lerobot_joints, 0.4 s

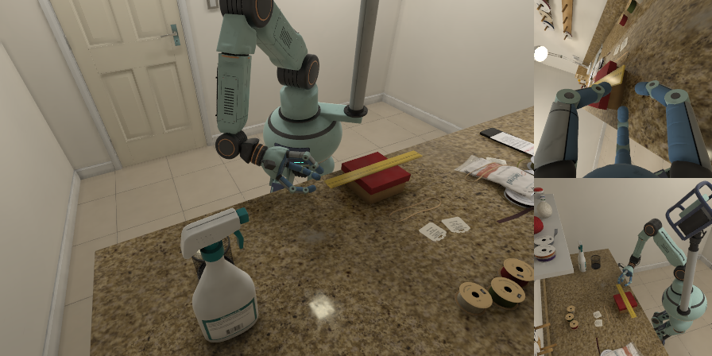R joints 11 36 123 77 79 13, 371 164 962, 0 96 -27, 1 -27 -96, 40, tips 0 -28 147, 24 14 146, -25 14 146. Torso joints 271. Camera 986 289 1441, -73 -32 -61, -36 93 -5
{"j1.pos": 10.9, "j2.pos": 36.2, "j3.pos": 122.5, "j4.pos": 76.6, "j5.pos": 78.6, "j6.pos": 12.6, "grip.pos": 28, "thumb_x.pos": 0.0, "thumb_y.pos": -27.7, "thumb_z.pos": 146.7, "index_x.pos": 24.3, "index_y.pos": 14.2, "index_z.pos": 146.1, "middle_x.pos": -24.6, "middle_y.pos": 14.4, "middle_z.pos": 146.4, "t1.pos": 270.9}

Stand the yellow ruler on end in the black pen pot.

{"j1.pos": 4.3, "j2.pos": 35.9, "j3.pos": 123.4, "j4.pos": 82.9, "j5.pos": 76.3, "j6.pos": 12.5, "grip.pos": 20, "thumb_x.pos": 0.0, "thumb_y.pos": -21.3, "thumb_z.pos": 146.7, "index_x.pos": 19.6, "index_y.pos": 11.1, "index_z.pos": 146.1, "middle_x.pos": -18.3, "middle_y.pos": 11.2, "middle_z.pos": 146.4, "t1.pos": 270.9}
